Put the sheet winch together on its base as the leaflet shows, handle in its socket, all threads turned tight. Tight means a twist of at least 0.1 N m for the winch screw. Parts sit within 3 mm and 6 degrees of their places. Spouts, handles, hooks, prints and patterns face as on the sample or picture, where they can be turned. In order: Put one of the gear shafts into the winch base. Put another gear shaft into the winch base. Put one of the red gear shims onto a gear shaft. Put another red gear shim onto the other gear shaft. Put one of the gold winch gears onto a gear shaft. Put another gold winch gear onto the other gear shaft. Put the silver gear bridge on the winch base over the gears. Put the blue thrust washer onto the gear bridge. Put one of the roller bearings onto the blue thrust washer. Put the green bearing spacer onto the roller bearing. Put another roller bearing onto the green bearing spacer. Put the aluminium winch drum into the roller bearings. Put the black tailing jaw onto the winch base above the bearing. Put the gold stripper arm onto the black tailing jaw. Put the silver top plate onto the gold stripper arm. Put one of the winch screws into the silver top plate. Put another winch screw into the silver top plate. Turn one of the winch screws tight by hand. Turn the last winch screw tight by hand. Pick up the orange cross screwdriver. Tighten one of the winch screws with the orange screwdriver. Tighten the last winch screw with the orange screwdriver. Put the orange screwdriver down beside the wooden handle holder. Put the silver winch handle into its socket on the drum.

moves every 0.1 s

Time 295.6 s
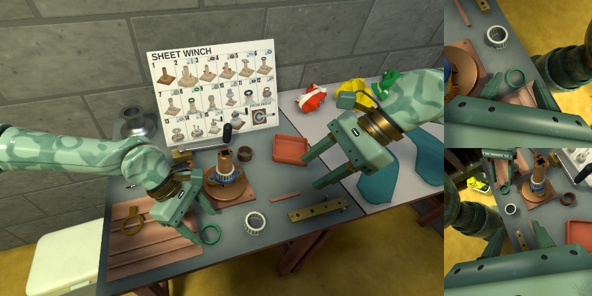C546 R544588319442582496493499600058e623539266 L490620302553581476459499409064e395551298 E506546

hold
hold
hold
L504504498
L507508497
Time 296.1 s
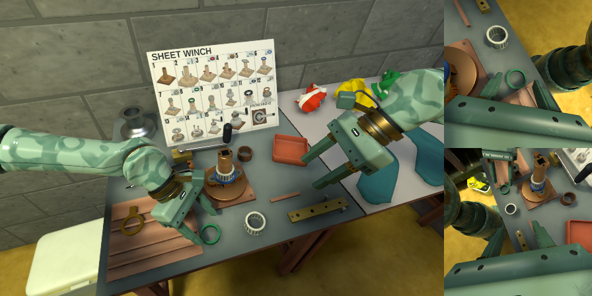C546 R544588319442582496493500600058e623539266 L491622302553581476459499409064e395551299 E506546

L508513497500500501500
L507516497
L504513498
L501508499
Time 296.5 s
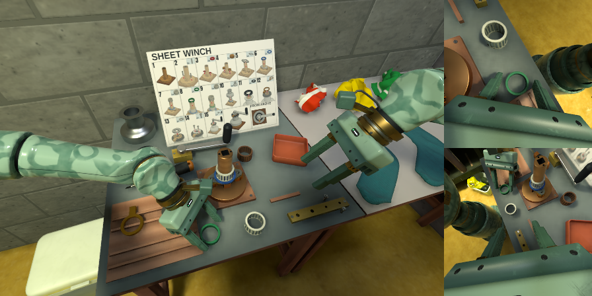C546 R544588319442582496493500600058e623539266 L493627301552582476459499409064e399555300 E506546

L499504499
hold
hold
L499501500500500500478
hold
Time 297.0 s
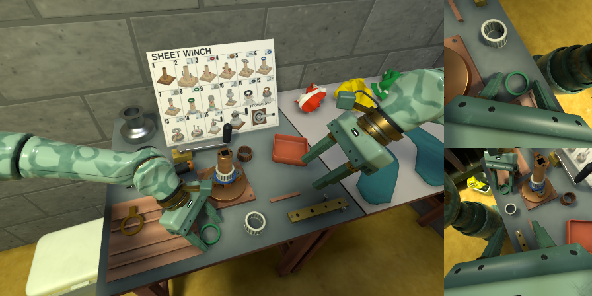C546 R544588319442582496493500600058e623539266 L493628301552582475459498409050e399555300 E506546

hold
hold
L500499500
L500494500
L501485501500499500500
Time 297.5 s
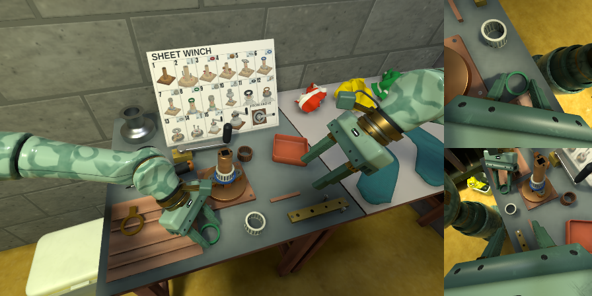C546 R544588319442582496493500600058e623539266 L493627301552582476459499409048e399555300 E506546

L501477502500498500500
L503470507500496500500
L504463514500493500500
L506458519500490500500
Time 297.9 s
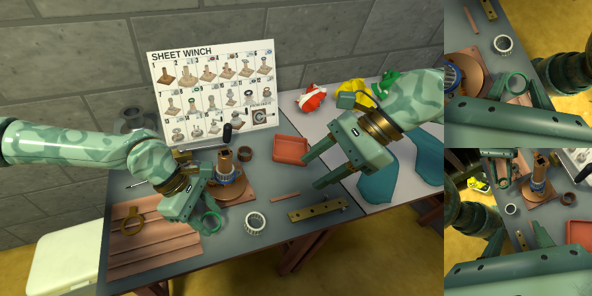C546 R544588319442582496493500600058e623539266 L494614305554582479466499406048e397549300 E506546

L507457522500488500500
L508457525500487500500
L508458527500487499500
L508461531500486499500e507479504
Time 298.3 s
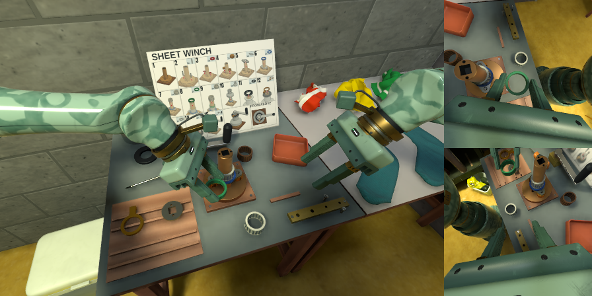C546 R544588319442582496493500600058e623539266 L497596315556582490484499401048e397540301 E506546

L509466535500486500500
L509474537500487500500
L508483535501488500500
L506493529501490500500
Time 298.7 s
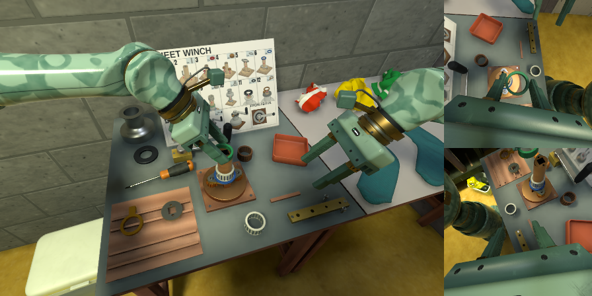C546 R544588319442582496493500600058e623539266 L501584331557582500503498400048e402533303 E506546

L504504521501493500500
L502512512500496500500
L501513505
L500509501
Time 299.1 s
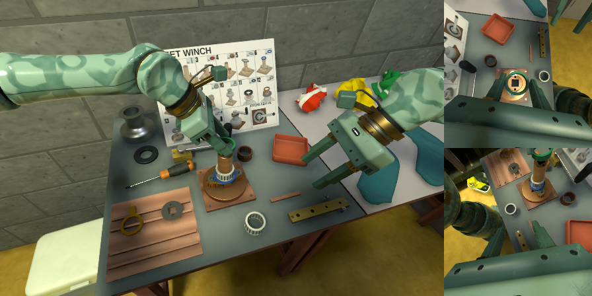C546 R544588319442582496493500600058e623539266 L502587337557582504510498401048e405535305 E506546

L500504499
L500501499501500500500
hold
hold
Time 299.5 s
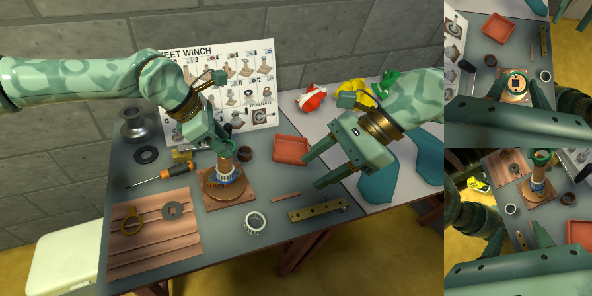C546 R544588319442582496493500600058e623539266 L502589337557582505510499401048e405536305 E506546

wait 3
L500502500
L500505501
L500507501
L500508500
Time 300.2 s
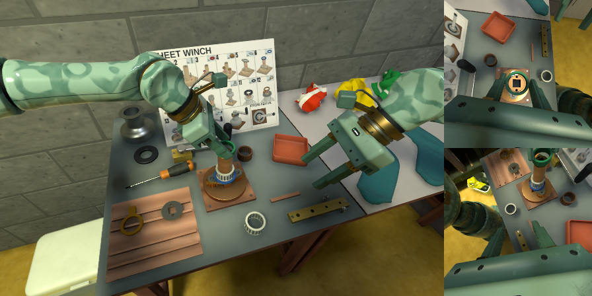C546 R544588319442582496493500600058e623539266 L502591338557582505510499401048e406537305 E506546

L500511499
L500513499
L499519500
L499524500
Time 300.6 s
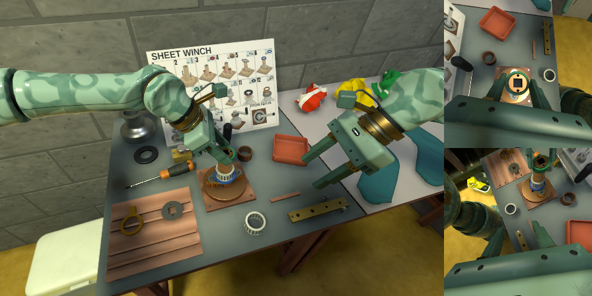C546 R544588319442582496493500600058e623539266 L502597338557582505510499401048e406540305 E506546

L500523499
L500520499500499500500
L500514500
L500508499
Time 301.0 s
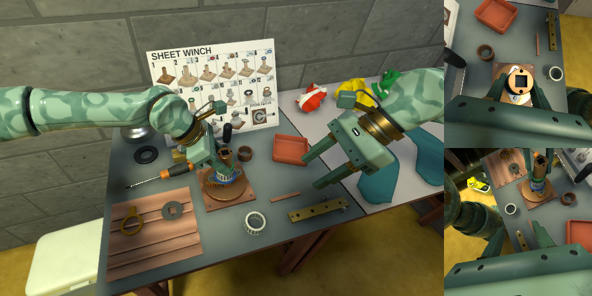C546 R544588319442582496493500600058e623539266 L502606338557582505511499401048e407545305 E506546

hold
hold
L500499500
hold
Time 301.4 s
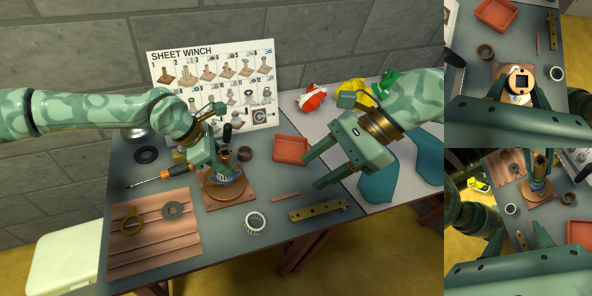C546 R544588319442582496493500600058e623539266 L502607338557582505511499401048e407545305 E506546

hold
hold
L500499499500500500510
hold
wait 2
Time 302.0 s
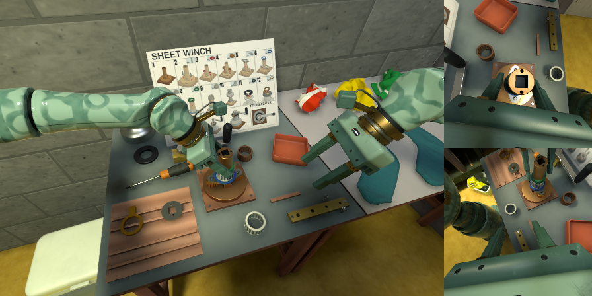C546 R544588319442582496493500600058e623539266 L502607338557582505511499401058e407545305 E506546

R499501499500500500506 L499498500
R496504497 L496495499
R491508495500501500500 L492489499
R486514492500503500500 L487483499
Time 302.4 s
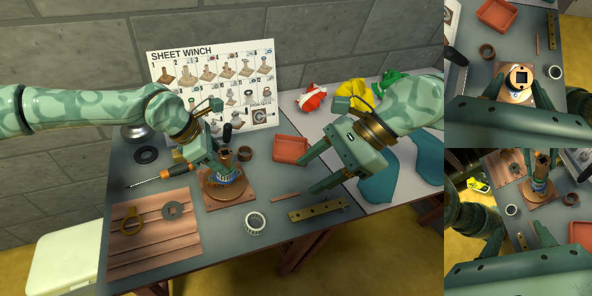C546 R541591317442582497494500600064e623540266 L500603338557582506511499401058e405544305 E506546

R481519490500504499500 L481481502500498500540
R476525487500505499500 L473485508500494499500
R472529485500506500500 L465489515500491499500
R471530484500506500500 L458493520500488499500
